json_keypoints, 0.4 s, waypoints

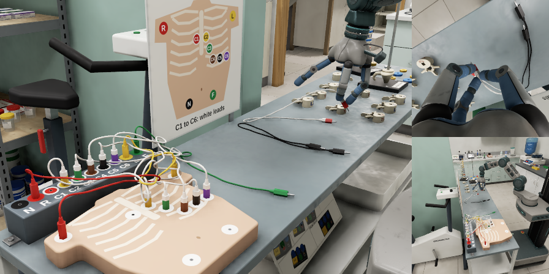R 474 -476 104, 12 4 -99, 93 35 12, 126, tips 0 -27 162, 10 0 154, 0 119 142, -10 0 154. Base. Camera 35 651 459, 58 -72 -39, -78 -63 0
{"arm": {"points": [459.9, -480.6, 222.9, 406.0, -501.3, 94.7, 542.2, -450.7, 112.9], "thumb": [0.0, -26.7, 162.1], "index": [9.9, 0.0, 154.3], "middle": [0.0, 118.7, 142.2], "ring": [-10.2, 0.0, 154.2]}, "base": [0.0, 0.0, 0.000]}

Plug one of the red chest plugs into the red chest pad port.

{"arm": {"points": [459.1, -395.4, 272.5, 416.0, -406.4, 139.7, 552.4, -370.3, 171.1], "thumb": [0.0, -24.8, 161.6], "index": [-0.4, 0.0, 148.7], "ring": [0.0, 0.0, 148.7]}}
